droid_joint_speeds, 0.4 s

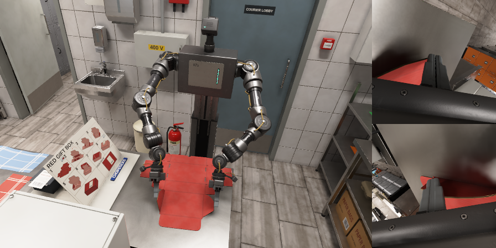R joints 73 12 -113 53 -20 -19 35, 767 -127 938, 67 17 -73, -74 0 -68, 0. L joints 59 18 -78 61 -26 -47 10, 751 179 943, 69 6 -72, 72 6 69, 0. Torso joints 904. Base. Camera 1517 155 1930, -81 -15 -57, -21 98 4

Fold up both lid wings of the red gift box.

[-0.01, 0.03, 0.00, 0.01, 0.05, 0.06, -0.04, 1.00, -0.03, 0.06, 0.03, 0.08, -0.04, -0.03, 0.03, 0.95, 0.000, 0.000, 0.000, 0.000]
